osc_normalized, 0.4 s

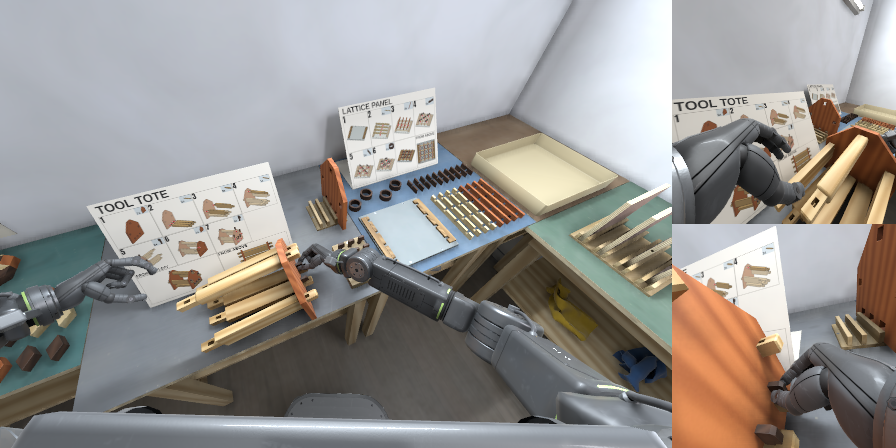R 473 111 56, -25 78 -57, 96 28 -4, 0, tips 14 33 104, 13 47 105, 6 38 53, -8 35 47, -18 35 43. L 332 383 226, 14 -74 -66, -99 -5 -15, 39, tips 13 -13 104, 20 -65 106, 5 -65 105, -8 -34 55, -18 -33 50. Base. Camera 128 3 671, 63 1 -78, 2 -100 0

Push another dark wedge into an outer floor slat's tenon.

[0.002, -0.002, -0.006, 0.005, -0.003, -0.012, 0.99, 0.009, 0.064, -0.039, 0.016, -0.066, -0.044, 0.000, 0.000, 0.000, -0.006, 0.006, -0.006, 0.000, 0.000, 0.000, -0.002, -0.001, 0.001, 0.000, 0.000, 0.000, 0.03, 0.000, 0.000, 0.000, 0.000, 0.000, 0.000, 0.000, 0.000, 0.000, 0.000, 0.000, 0.000, 0.000, 0.000, 0.000, 0.000, 0.000, 0.000]
